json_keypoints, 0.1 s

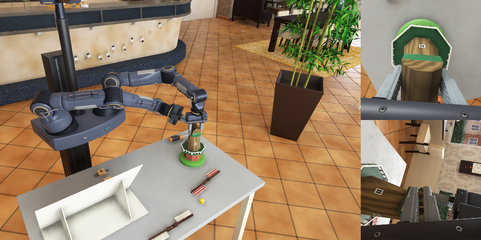R 526 391 219, 89 36 -28, 18 29 94, 6. L 587 354 199, 0 0 -100, -55 -84 0, 51. Base. Camera 1297 -647 1018, -54 66 -52, 75 66 5
{"right": {"points": [418.9, 347.6, 252.5, 523.2, 387.0, 206.2, 528.0, 394.6, 231.0]}, "left": {"points": [587.7, 354.0, 318.7, 567.9, 324.5, 198.6, 606.9, 384.3, 198.7]}, "base": [0.0, 0.0, 0.000]}

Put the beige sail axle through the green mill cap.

{"right": {"points": [422.7, 345.7, 253.2, 527.6, 385.8, 209.8, 531.3, 391.7, 229.0]}, "left": {"points": [587.4, 354.3, 317.6, 570.5, 328.8, 197.6, 604.2, 380.4, 197.7]}, "base": [0.0, -0.1, 0.000]}
